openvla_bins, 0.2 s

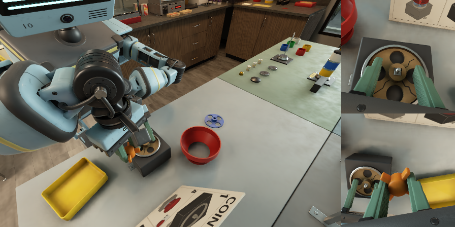R -102 95 388, 4 72 69, -52 60 -60, 27. L -91 101 560, 44 90 1, -83 41 -37, 47. Base. Camera 550, -3 -72 -69

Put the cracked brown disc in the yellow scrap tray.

128 128 128 128 128 128 0 128 128 128 128 128 128 17 128 128 128
